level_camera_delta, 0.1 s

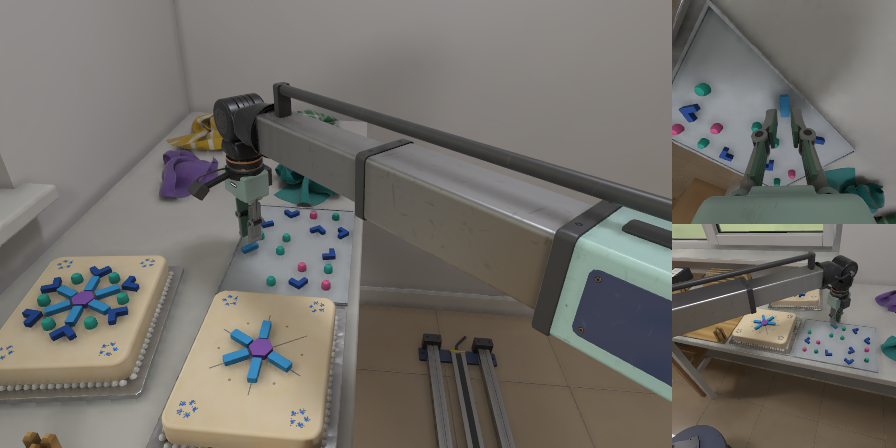R -150 489 728, 0 100 -1, -68 0 73, 17. Base. Camera 538, 2 54 84, 100 -3 0

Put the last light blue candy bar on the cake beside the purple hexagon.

R500505500501500500500 B500500500
